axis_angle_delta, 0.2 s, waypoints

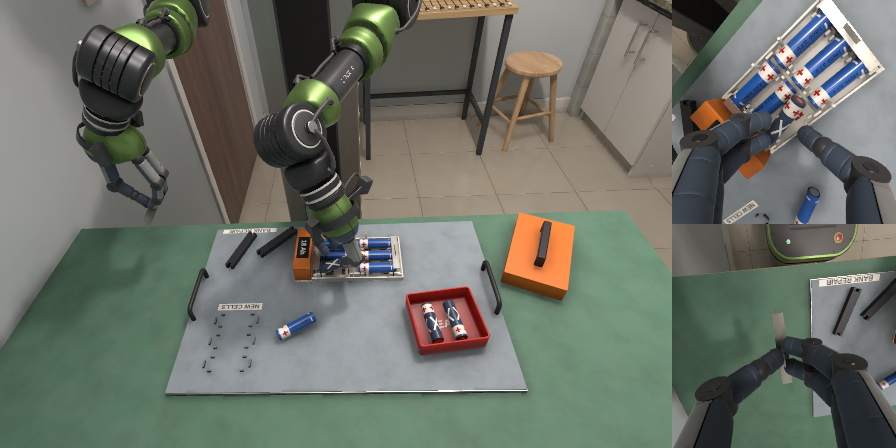R 414 -241 150, 0 9 -100, -1 100 9, 0, tips 0 -8 145, 12 6 146, -12 7 146. L 471 78 66, -22 0 -98, 72 68 -16, 24, tips 0 21 145, 12 -20 147, -12 -20 147. Base. Camera 923 120 574, -71 -6 -70, -3 100 -6

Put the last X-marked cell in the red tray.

right position: 0.0 0.0 0.0; rotation: -0.84 -0.51 0.19 0.3; thumb: 0.0 0.7 -0.3; index: 0.0 -0.5 -0.2; middle: 0.0 -0.6 -0.2
left position: 0.4 -0.4 -0.3; rotation: -0.02 0.27 -0.96 22.8; gripper: 2.3; thumb: 0.0 -0.1 0.0; index: 0.0 -0.1 0.0; middle: 0.0 0.0 0.0
base: -0.1 -0.1 0.0
